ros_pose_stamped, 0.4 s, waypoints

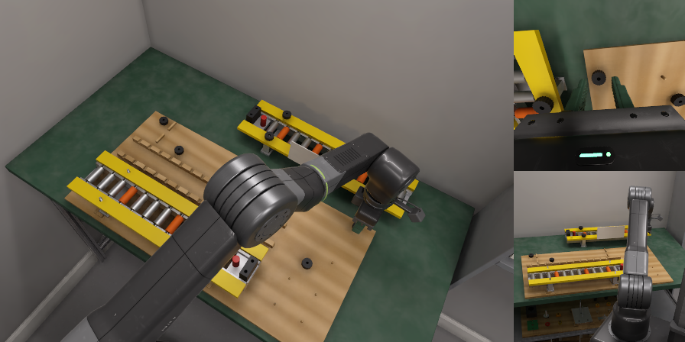R 276 -677 53, 0 1 -100, -67 74 1, 38. Base. Camera -32 -258 905, 51 -21 -84, -28 -96 6
pose: {position: {x: 0.2762, y: -0.6769, z: 0.0530}, orientation: {x: -0.359, y: 0.934, z: 0.004, w: 0.001}}
gripper: {position: 0.0379}
base: {forward: 0.0000, left: 0.0000, turn_left: 0.000}

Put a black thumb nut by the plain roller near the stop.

pose: {position: {x: 0.2771, y: -0.6772, z: 0.0265}, orientation: {x: -0.358, y: 0.934, z: 0.001, w: 0.000}}
base: {forward: -0.0001, left: 0.0001, turn_left: 0.000}
